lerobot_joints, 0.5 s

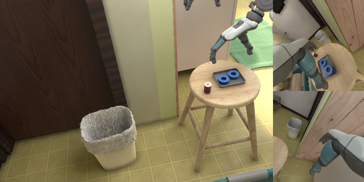R joints 48 56 -23 135 33 -84 48, 595 -266 730, 0 0 -100, 100 0 0, 119, tips 21 -14 152, 30 130 154, 6 130 155. L joints 32 2 -44 126 -39 -103 39, 491 -23 599, -2 18 -98, -97 -24 -2, 119, tips 21 25 146, 30 -141 147, 6 -141 148. Torso joints 292. Camera 731 880 1281, 16 -71 -69, -99 -9 -14
{"right_j1.pos": 48.0, "right_j2.pos": 55.9, "right_j3.pos": -22.6, "right_j4.pos": 135.4, "right_j5.pos": 32.8, "right_j6.pos": -83.8, "right_j7.pos": 48.1, "right_grip.pos": 100, "right_thumb_x.pos": 21.3, "right_thumb_y.pos": -13.5, "right_thumb_z.pos": 151.9, "right_index_x.pos": 30.0, "right_index_y.pos": 129.6, "right_index_z.pos": 153.6, "right_middle_x.pos": 5.7, "right_middle_y.pos": 130.3, "right_middle_z.pos": 154.5, "left_j1.pos": 32.1, "left_j2.pos": 2.0, "left_j3.pos": -44.2, "left_j4.pos": 125.5, "left_j5.pos": -38.8, "left_j6.pos": -102.9, "left_j7.pos": 39.1, "left_grip.pos": 100, "left_thumb_x.pos": 21.5, "left_thumb_y.pos": 25.0, "left_thumb_z.pos": 145.8, "left_index_x.pos": 29.8, "left_index_y.pos": -140.6, "left_index_z.pos": 146.9, "left_middle_x.pos": 5.7, "left_middle_y.pos": -141.0, "left_middle_z.pos": 147.8, "t1.pos": 291.6}

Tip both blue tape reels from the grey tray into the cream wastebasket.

{"right_j1.pos": 47.4, "right_j2.pos": 53.8, "right_j3.pos": -19.0, "right_j4.pos": 136.9, "right_j5.pos": 31.9, "right_j6.pos": -85.6, "right_j7.pos": 46.2, "right_grip.pos": 100, "right_thumb_x.pos": 21.2, "right_thumb_y.pos": -13.5, "right_thumb_z.pos": 151.9, "right_index_x.pos": 30.0, "right_index_y.pos": 129.5, "right_index_z.pos": 153.6, "right_middle_x.pos": 5.7, "right_middle_y.pos": 130.2, "right_middle_z.pos": 154.5, "left_j1.pos": 34.6, "left_j2.pos": 3.0, "left_j3.pos": -45.7, "left_j4.pos": 126.4, "left_j5.pos": -38.9, "left_j6.pos": -104.3, "left_j7.pos": 40.0, "left_grip.pos": 100, "left_thumb_x.pos": 21.5, "left_thumb_y.pos": 25.1, "left_thumb_z.pos": 145.8, "left_index_x.pos": 29.8, "left_index_y.pos": -140.8, "left_index_z.pos": 146.8, "left_middle_x.pos": 5.7, "left_middle_y.pos": -140.8, "left_middle_z.pos": 148.0, "t1.pos": 241.1}
